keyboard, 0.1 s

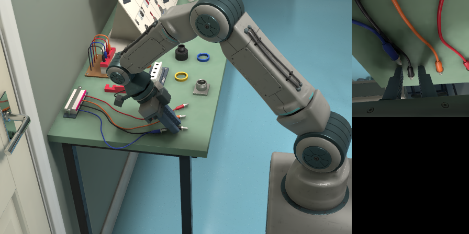R -35 1050 1225, 58 81 -8, 14 0 99, 24. Base. Camera 1066, -2 64 77, 100 3 0

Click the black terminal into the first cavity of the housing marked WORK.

> x24
